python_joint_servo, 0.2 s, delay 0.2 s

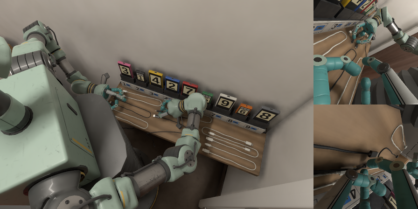R joints 52 -1 -70 51 122 -99 -63, 414 116 817, -50 47 -73, -50 53 69, 21, tips 0 28 100, 13 4 140, -13 4 140. L joints -7 75 -72 119 -106 -51 -23, 259 233 894, 71 -69 -16, 5 -18 98, 10, tips 0 -1 147, 16 -9 109, -17 -10 108. Torso joints 448. Base. Camera 236 -283 1705, 17 45 -88, 89 -44 -5
right.servo_j([0.909, -0.015, -1.218, 0.887, 2.136, -1.719, -1.106])
right.gripper.move(0.021)
right.move_thumb(0.000, 0.028, 0.100)
right.move_index(0.013, 0.004, 0.140)
right.move_middle(-0.013, 0.004, 0.140)
left.servo_j([-0.122, 1.303, -1.250, 2.071, -1.851, -0.898, -0.397])
left.gripper.move(0.010)
left.move_thumb(0.000, -0.001, 0.147)
left.move_index(0.016, -0.009, 0.109)
left.move_middle(-0.017, -0.010, 0.108)
torso.move(0.448)
base.move(0.000, 0.000, 0.000)

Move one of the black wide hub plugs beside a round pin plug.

right.gripper.move(0.029)
right.move_index(0.017, 0.010, 0.145)
right.move_middle(-0.018, 0.010, 0.145)
left.move_thumb(0.000, 0.000, 0.146)
left.move_index(0.016, -0.010, 0.109)
